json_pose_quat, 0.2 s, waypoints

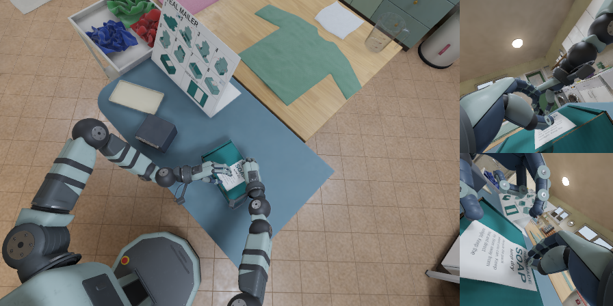R 653 109 944, 26 44 -86, 45 73 51, 1, tips 13 34 103, 18 47 105, 3 47 105, -10 48 102. L 557 112 983, 61 -59 -53, -64 3 -77, 45, tips 13 -10 105, 20 -67 105, 5 -68 105, -8 -34 55. Base. Camera 412 -31 1814, 25 23 -94, 79 -61 6
{"right": {"position": [0.653, 0.109, 0.944], "rotation": [0.067, 0.261, 0.928, 0.256], "gripper": 0.001, "thumb": [0.013, 0.034, 0.103], "index": [0.018, 0.047, 0.105], "middle": [0.003, 0.047, 0.105], "ring": [-0.010, 0.048, 0.102]}, "left": {"position": [0.557, 0.112, 0.983], "rotation": [0.087, -0.507, 0.712, -0.478], "gripper": 0.045, "thumb": [0.013, -0.010, 0.105], "index": [0.020, -0.067, 0.105], "middle": [0.005, -0.068, 0.105], "ring": [-0.008, -0.034, 0.055]}, "base": [0.000, 0.000, 0.000]}

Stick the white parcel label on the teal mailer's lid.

{"right": {"position": [0.656, 0.104, 0.932], "rotation": [0.068, 0.264, 0.930, 0.247], "gripper": 0.025, "thumb": [0.001, 0.009, 0.105], "middle": [0.004, 0.047, 0.105]}, "left": {"position": [0.562, 0.113, 0.982], "rotation": [0.084, -0.505, 0.714, -0.479], "thumb": [0.013, -0.011, 0.105], "index": [0.020, -0.068, 0.105]}}
